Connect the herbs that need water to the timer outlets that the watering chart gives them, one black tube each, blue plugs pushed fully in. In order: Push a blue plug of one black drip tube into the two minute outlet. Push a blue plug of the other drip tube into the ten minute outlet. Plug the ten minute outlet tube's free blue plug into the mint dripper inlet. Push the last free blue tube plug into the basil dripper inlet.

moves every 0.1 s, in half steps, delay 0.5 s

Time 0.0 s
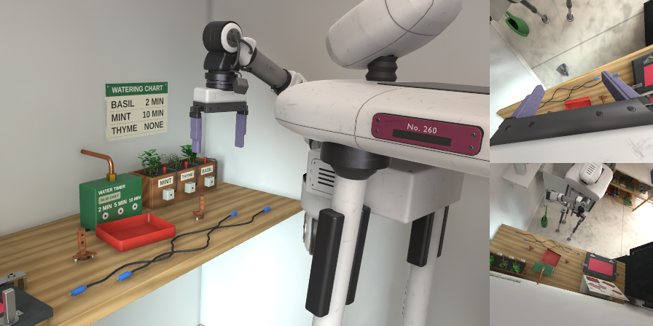C513 R488550494499600500428499430110e549536544

hold
B504500495
B513501483
B527503466
B539503450
B549503439
B554503432
B555503431
B552503434
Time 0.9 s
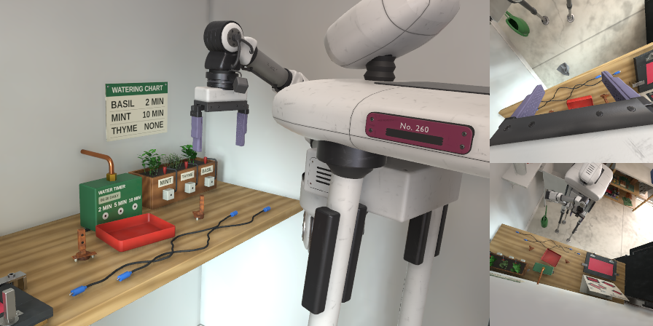C513 R488549498499600500426500433110e550536546

B545503443
B534503456
B521502473
hold
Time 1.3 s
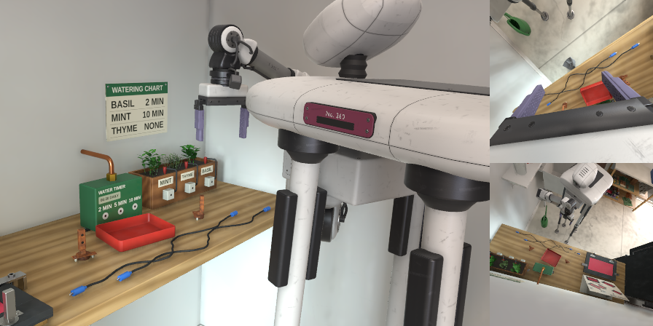C513 R488550529499600500416499446110e557536563

hold
hold
hold
hold
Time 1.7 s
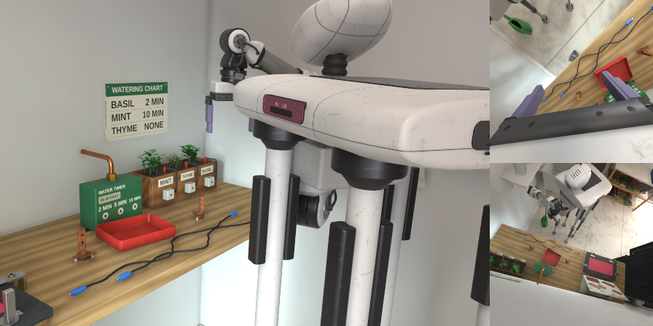C513 R493550555499600500409499460110e567536580

hold
hold
R489508488498504499460
R473520476495508497460
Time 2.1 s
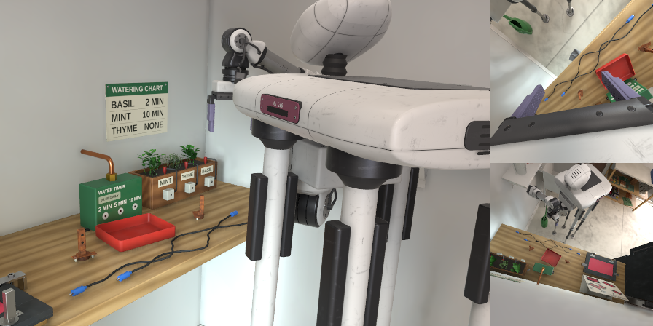C513 R493550556499600500408499460110e568536581

R456532458491514496460
R442542445489520497460
R431550435484524496467e432498518
R426552430482526496500e402526538
R421554428481526497500e390546545
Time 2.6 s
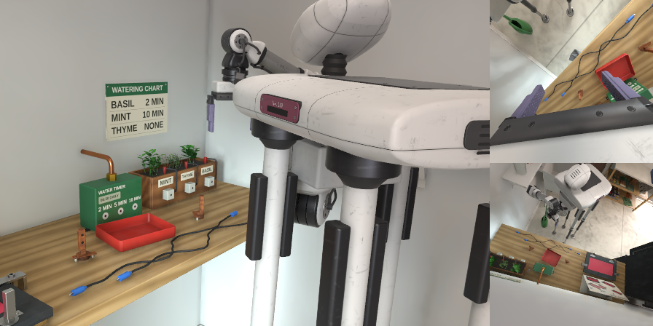C513 R493550556499600500408499461110e568535581

R421556428481528497500e392548536
R421556426481528499500e397546527
R421554426482528501500e398552520
R419554428482528501500e406548512
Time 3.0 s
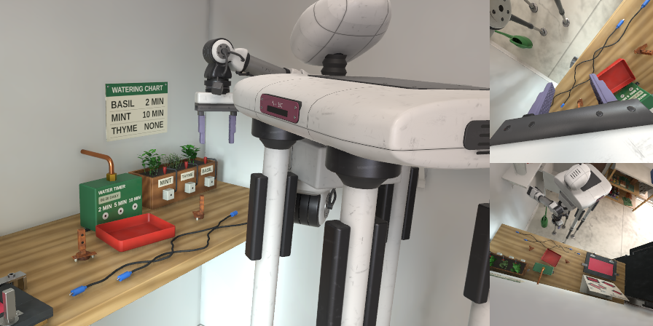C513 R482558545502600492404500473060e559532582

R419556428482528501500e407556508
R419556428482528503500e420548502
R419558428481528505500
R420560430481528505500
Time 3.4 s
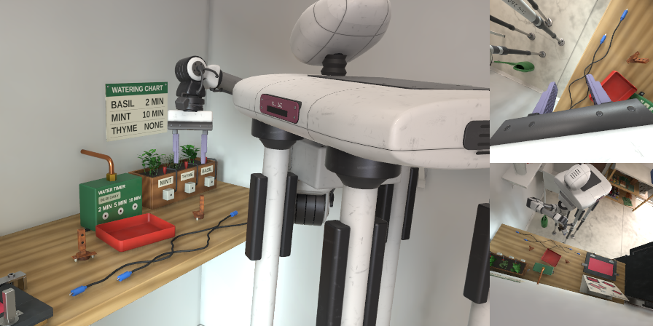C513 R466569531502598479400500492056e537541590

R422564431481528505500
R423568435481528507500
R426572439482528509500
R431576442484528508500
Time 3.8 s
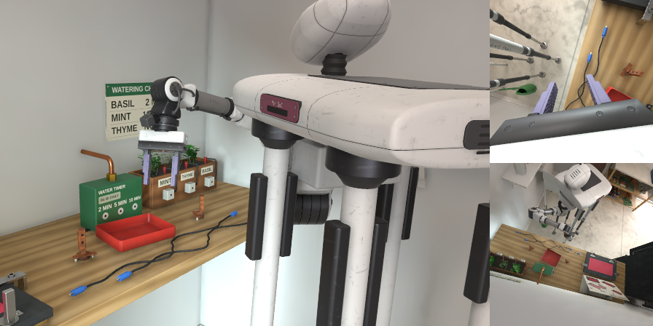C513 R449581516497594467401501511056e518551591

R434582445484528508500
R442586453484528508500
R454586465484526510500
R469578475490518509500
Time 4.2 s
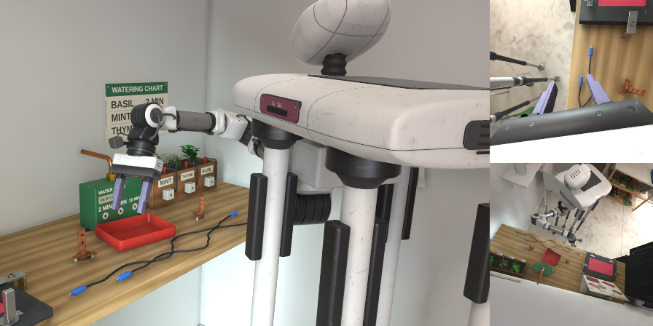C513 R433593502487589456405501530056e507556589

R479564485493512506500
R490538492
hold
hold
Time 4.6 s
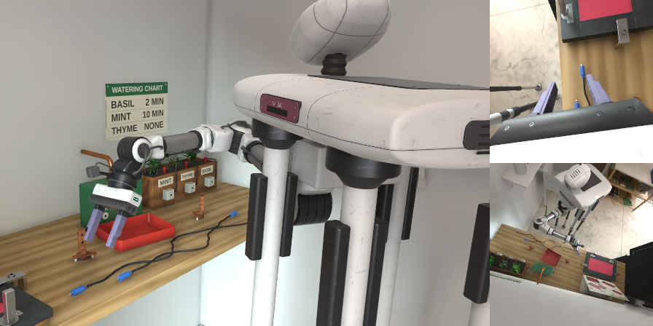C513 R420610491474583450412501548056e498561587

hold
R489508499
R481520497500498500474
R476536496500496500500
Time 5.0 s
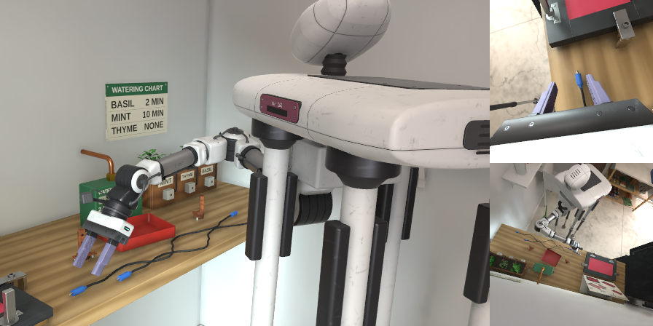C513 R415623487466579449417500556056e494566586

R479546497500496500500
R485544498
R494536500500498500500
R498520501
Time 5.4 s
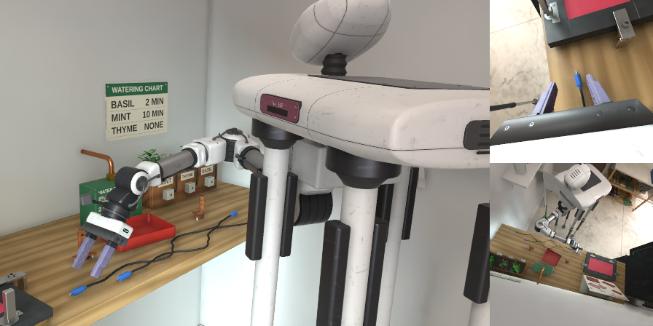C513 R414624487466579449417500556056e494566586

hold
hold
R500500500500500500470
hold
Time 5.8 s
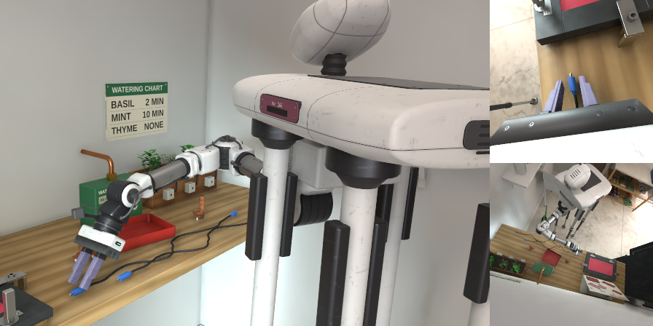C513 R410632487467579448416500554030e490572584

hold
hold
hold
hold
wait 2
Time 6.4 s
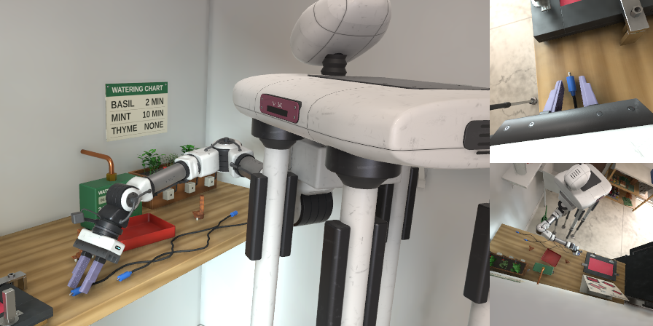C513 R410634487467579448415500553030e489573584

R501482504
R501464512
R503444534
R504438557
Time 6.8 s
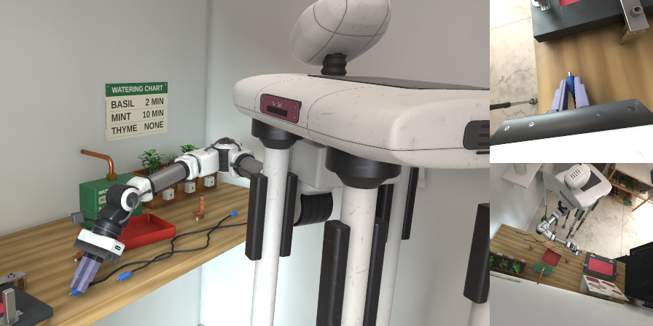C513 R410634487467579448415500553014e489573584

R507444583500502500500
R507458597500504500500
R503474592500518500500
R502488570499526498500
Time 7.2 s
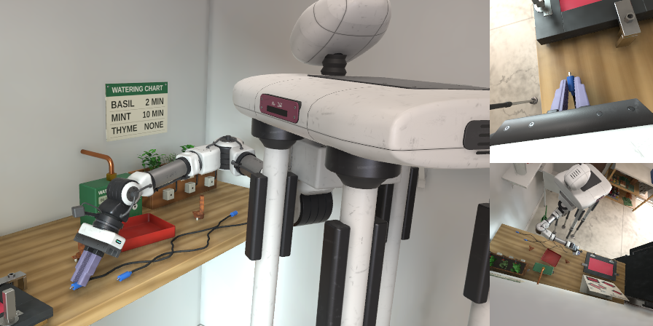C513 R411629488467579448415500553014e491572585

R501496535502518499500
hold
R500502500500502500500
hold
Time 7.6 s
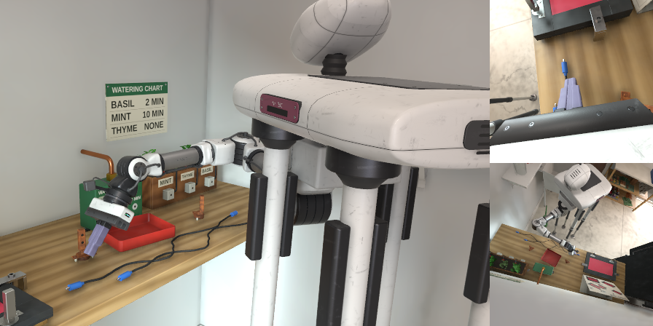C513 R412619506466579449417500555000e502570591

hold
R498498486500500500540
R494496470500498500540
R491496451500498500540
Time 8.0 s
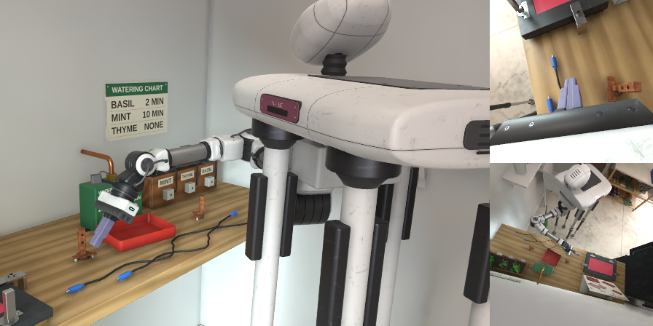C513 R412618512461579453423499564000e509567593

R488496437500498500540
R487500427500496500536
R487506425
R489514435500498500500
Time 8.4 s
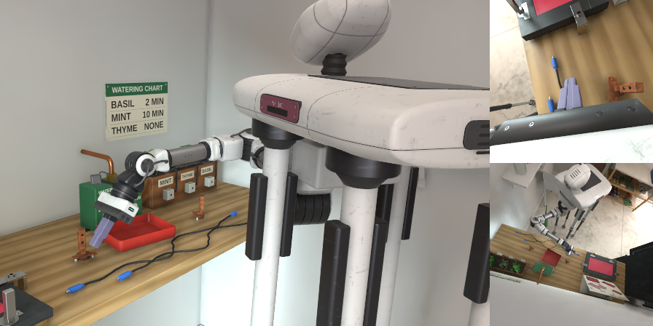C513 R412618510460579453424500565000e508567593

R491518449
R495512472
hold
R500500500
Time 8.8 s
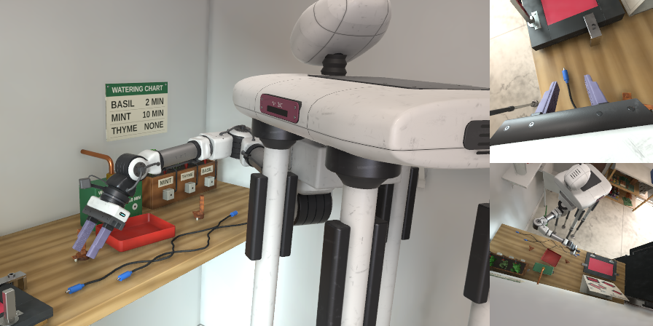C513 R409618497462579452422500563056e500564588

hold
R500502500500498500474
R500514500
R500528500498498501500
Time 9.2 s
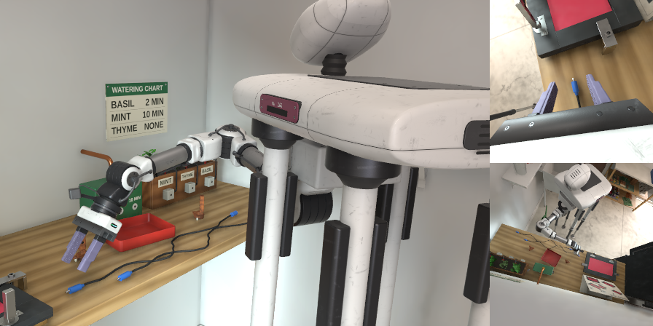C513 R408620489462579452422500562056e491563583

R500546500498496501500
R501556502500494500500
R500552500
R500540500
R500522500
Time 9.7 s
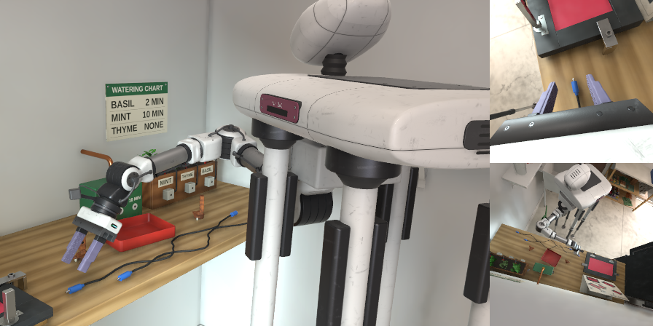C513 R408621489462579452421500562056e491564583

hold
hold
R500500500500500500470
hold
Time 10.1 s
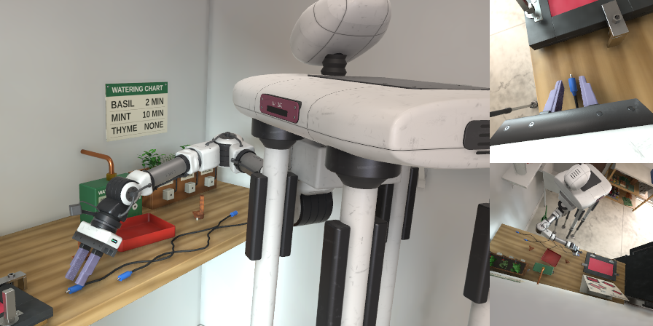C513 R408631489464579450419500559030e490570584

hold
hold
hold
hold
hold
